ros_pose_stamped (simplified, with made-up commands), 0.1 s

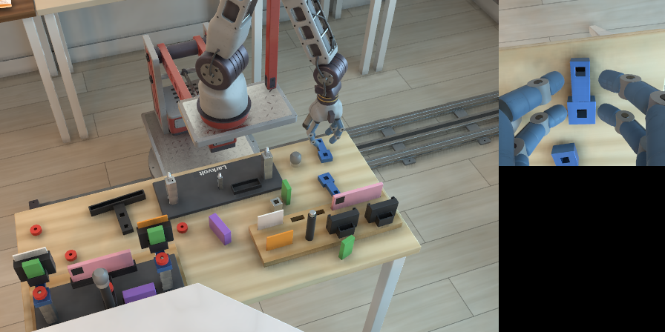R 573 227 51, 1 0 -100, 11 99 0, 31, tips 18 -23 146, 18 23 147, -18 23 147, -18 -23 146. Base. Camera 1684 -419 1311, -63 23 -74, 35 94 0
pose: {position: {x: 0.5726, y: 0.2274, z: 0.0510}, orientation: {x: 0.056, y: 0.998, z: 0.000, w: 0.003}}
gripper: {position: 0.0309}
thumb: {thumb_x: 0.0183, thumb_y: -0.0234, thumb_z: 0.1464}
index: {index_x: 0.0184, index_y: 0.0235, index_z: 0.1466}
middle: {middle_x: -0.0184, middle_y: 0.0233, middle_z: 0.1467}
ring: {ring_x: -0.0184, ring_y: -0.0234, ring_z: 0.1465}
base: {forward: 0.0000, left: 0.0000, turn_left: 0.000}

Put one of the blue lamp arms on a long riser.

pose: {position: {x: 0.5691, y: 0.2267, z: 0.0256}, orientation: {x: 0.055, y: 0.998, z: 0.001, w: 0.003}}
gripper: {position: 0.0312}
thumb: {thumb_x: 0.0183, thumb_y: -0.0228, thumb_z: 0.1465}
index: {index_x: 0.0184, index_y: 0.0234, index_z: 0.1464}
middle: {middle_x: -0.0184, middle_y: 0.0226, middle_z: 0.1467}
ring: {ring_x: -0.0184, ring_y: -0.0235, ring_z: 0.1464}
